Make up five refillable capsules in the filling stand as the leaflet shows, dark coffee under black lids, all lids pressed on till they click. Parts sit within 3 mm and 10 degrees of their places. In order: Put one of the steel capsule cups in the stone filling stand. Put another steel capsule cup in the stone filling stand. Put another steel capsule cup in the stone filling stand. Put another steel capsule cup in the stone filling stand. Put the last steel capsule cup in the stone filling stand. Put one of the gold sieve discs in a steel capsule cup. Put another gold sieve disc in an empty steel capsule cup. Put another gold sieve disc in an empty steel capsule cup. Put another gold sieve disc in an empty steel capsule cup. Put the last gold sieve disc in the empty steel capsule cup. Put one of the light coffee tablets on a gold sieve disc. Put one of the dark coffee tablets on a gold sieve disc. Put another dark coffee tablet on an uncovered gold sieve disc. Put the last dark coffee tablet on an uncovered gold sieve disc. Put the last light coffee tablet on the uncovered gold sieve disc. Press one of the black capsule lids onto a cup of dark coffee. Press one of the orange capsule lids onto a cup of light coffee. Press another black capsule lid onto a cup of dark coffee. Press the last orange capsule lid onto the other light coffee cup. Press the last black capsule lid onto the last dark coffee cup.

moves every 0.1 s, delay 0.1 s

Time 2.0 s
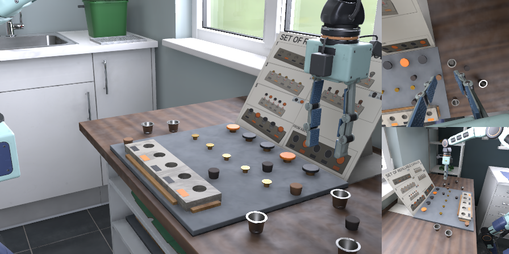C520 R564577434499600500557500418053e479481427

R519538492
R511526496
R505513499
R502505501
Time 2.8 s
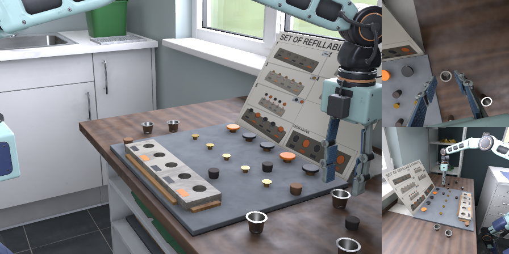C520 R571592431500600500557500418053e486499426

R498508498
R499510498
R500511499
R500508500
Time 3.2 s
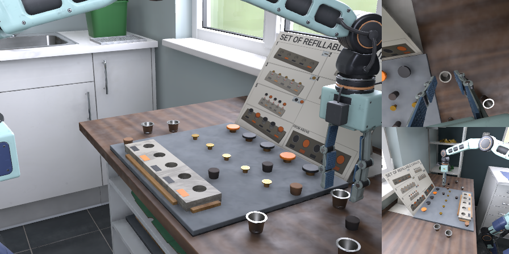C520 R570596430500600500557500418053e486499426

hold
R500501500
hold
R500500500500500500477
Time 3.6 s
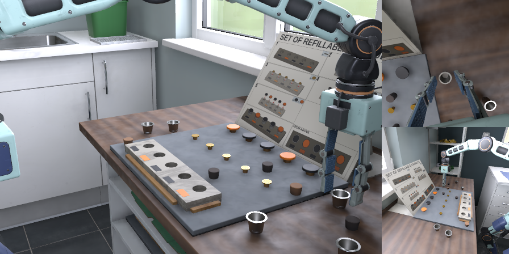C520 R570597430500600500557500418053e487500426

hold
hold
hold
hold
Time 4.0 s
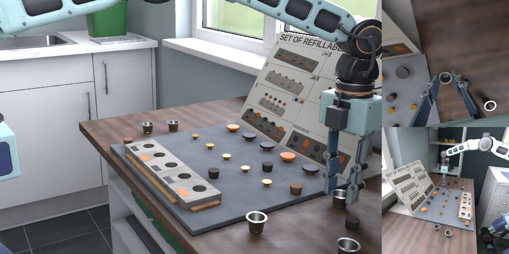C520 R570597430500600500557500418036e487500426

hold
R500500500500500500492
hold
hold
hold
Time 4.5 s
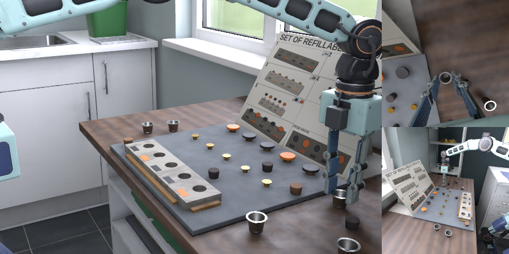C520 R570597430500600500557500418036e487500426

hold
R500495500
R499487500
R494472502
R487461504
R472464507
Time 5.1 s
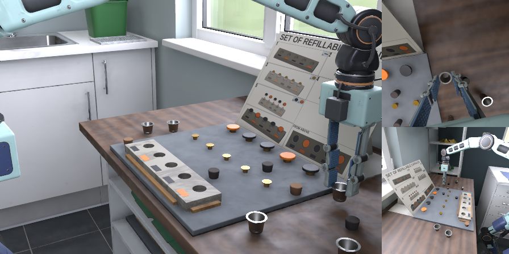C520 R570591430500600500557500418036e485495426

R458477510
R450489512
R448497513
R447501513
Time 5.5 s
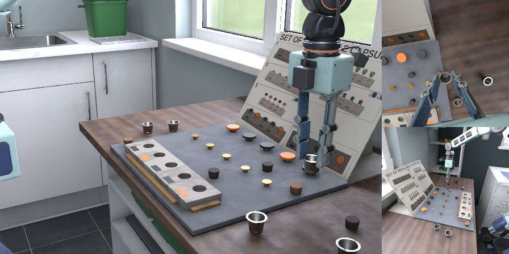C520 R553580435501600500557499418036e473472427

R446501514
R447500513
R447501514
R447503513
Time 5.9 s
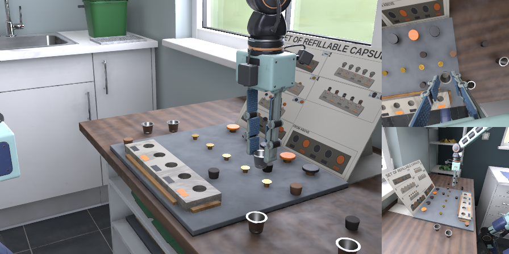C520 R531580440501600500557499418036e459457429

R448504513
R450506513
R455507512
R465506509
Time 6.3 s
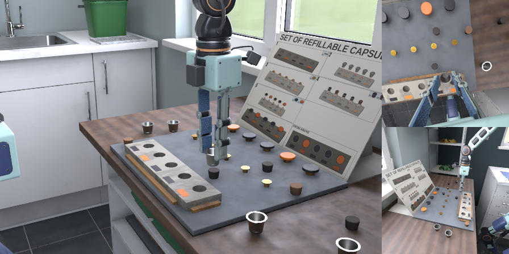C520 R508581446501600500557499418036e447448432

R478504506
R490502503
hold
hold
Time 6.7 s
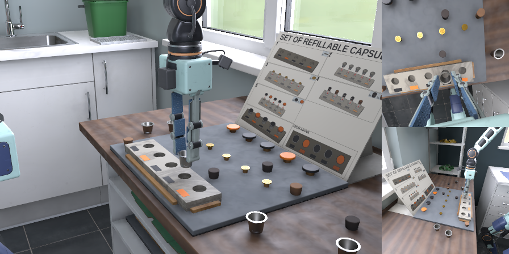C520 R497583448500600500557500418036e442446433

hold
R499505499
R497511498
R498513499
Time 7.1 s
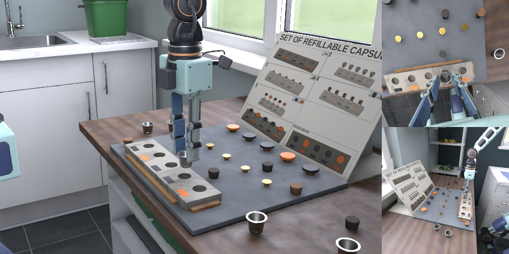C520 R497584448500600500557500418036e443446433

R499511500
R500509500
R500509500
R500507500
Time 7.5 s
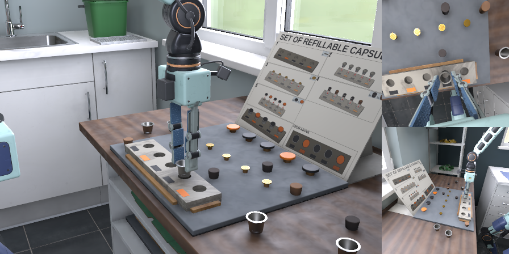C520 R496589448500600500557500418036e446448433

R500505500
R500503500
R500501500500500500515
hold
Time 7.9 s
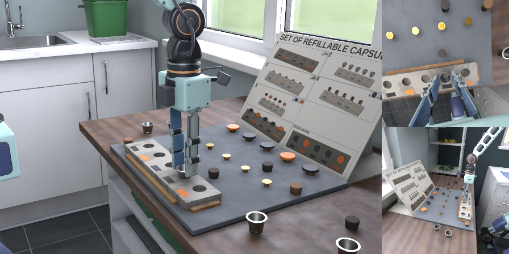C520 R496592448500600500557500418036e448449434

hold
hold
hold
hold
R500495500
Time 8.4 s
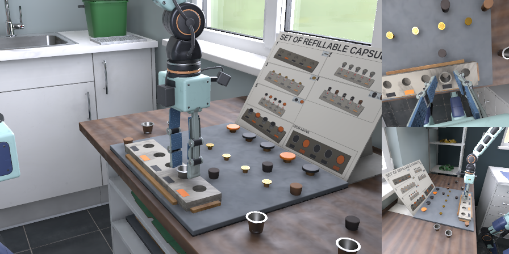C520 R496591448500600500557500418051e448449434

R502489498
R510483487500500500503
R519481476
R527486467
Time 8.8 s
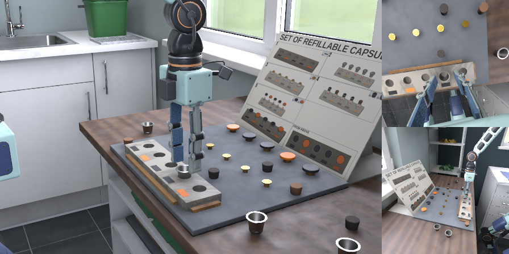C520 R498587446500600500558500418051e446447432

R530494463
R531499461500500500500
R531500461
R531501461
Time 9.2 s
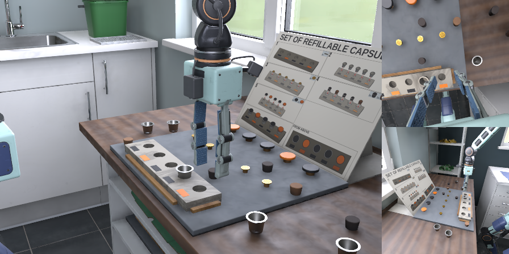C520 R511583431500600500557500418054e450449425

R530503462
R527511466
R524518471
R515519483
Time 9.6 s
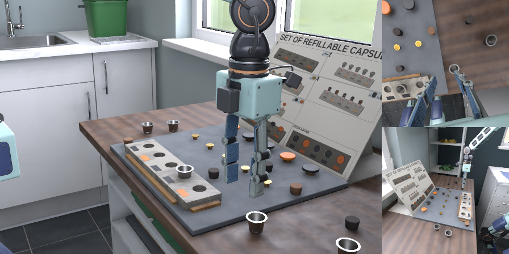C520 R524586415499600500557501418054e459456418

R506516493
R501509499
hold
R500500500
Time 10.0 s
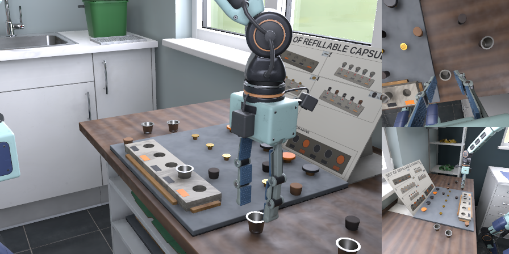C520 R528592410500600500557500418054e464461415

hold
R500501500
R500508500
R500514501
R500512501
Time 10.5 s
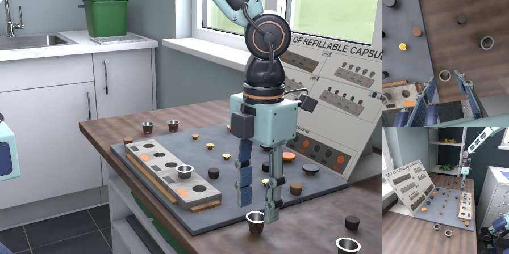C520 R528594410500600500557500418054e465462415

R500505500
hold
hold
R500500500500500500476
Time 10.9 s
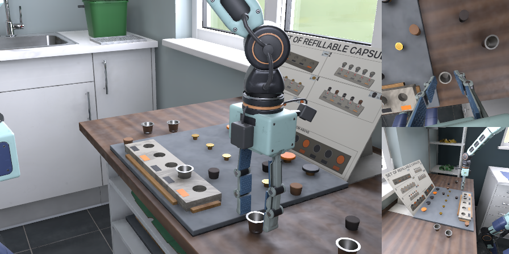C520 R528597410500600500557500418054e466464415

hold
hold
hold
hold
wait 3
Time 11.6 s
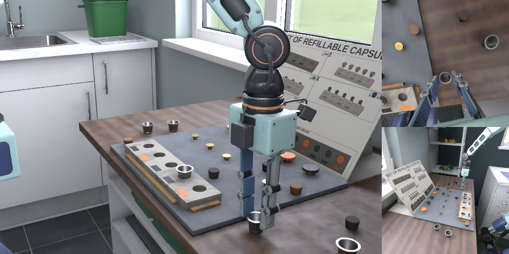C520 R528597410500600500557500418036e466463415

hold
R500500500500500500492
hold
hold
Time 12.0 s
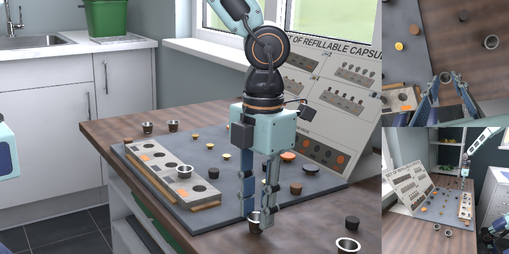C520 R528597410500600500557500418036e466463415

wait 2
R500495500
R500488501
R497475504
R493464508
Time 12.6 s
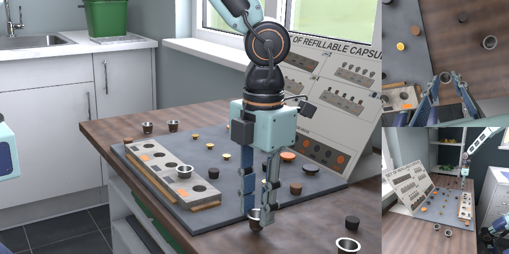C520 R528594410500600500557500418036e465462415

R483466517
R475475526
R469488533
R468496535
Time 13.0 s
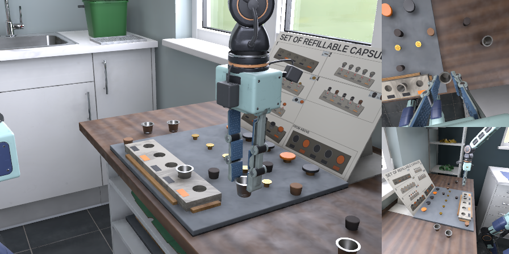C520 R521581417501600500557499418036e454452419

R468502534
R470505531
R479507522
R489509512
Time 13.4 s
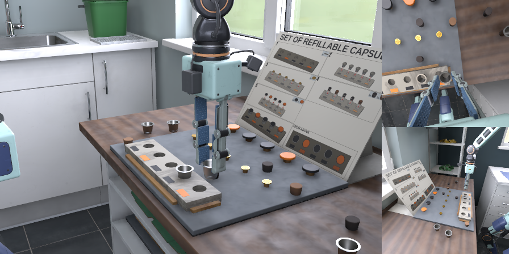C520 R507581431501600499557499418036e446447426

R496506505
hold
hold
hold
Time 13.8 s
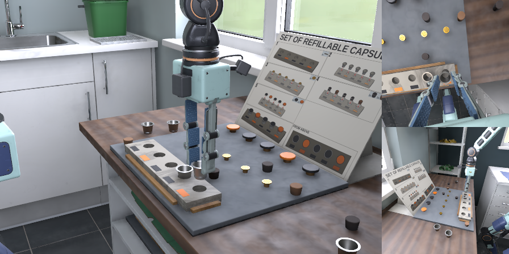C520 R504583435500600500557500418036e446447427

R499506499
R498512499
R499513499
R500511499
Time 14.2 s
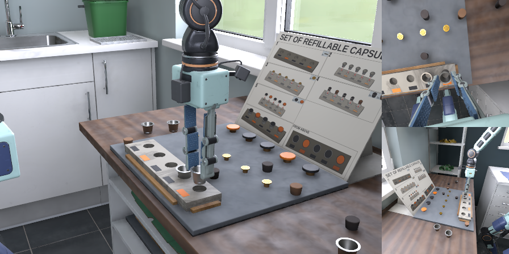C520 R504586435500600500557500418036e447448427

R500510500
R500509500
R500507500
R499505500
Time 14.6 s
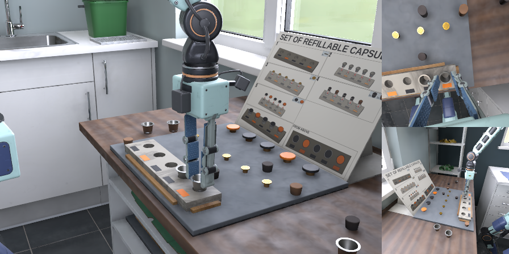C520 R504591434500600500557500418036e450450427

R499503500
R500501500500500500515
hold
hold
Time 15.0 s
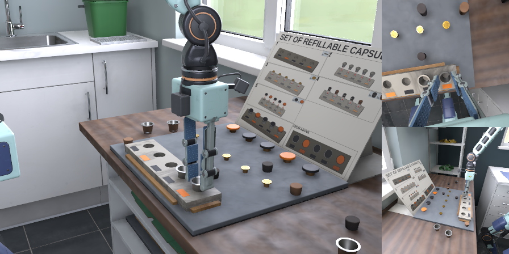C520 R504592434500600500557500418039e451451427

hold
hold
hold
R500495500
R502488498
